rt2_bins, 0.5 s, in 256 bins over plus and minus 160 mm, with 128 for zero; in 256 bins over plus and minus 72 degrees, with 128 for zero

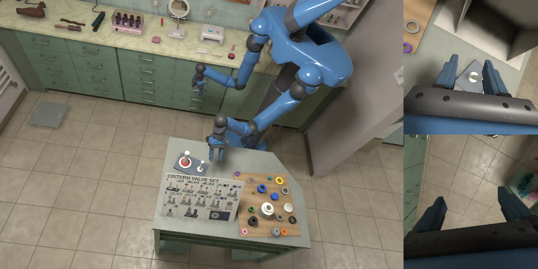R 335 -390 837, 0 0 -100, 0 100 0, 94. L 608 263 1039, 31 53 -79, 94 -30 16, 46. Base. Camera 1170 714 2287, -38 -41 -83, -86 49 15

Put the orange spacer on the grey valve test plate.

0 128 128 128 128 128 128 0 67 205 120 126 124 145 131 128 128 128
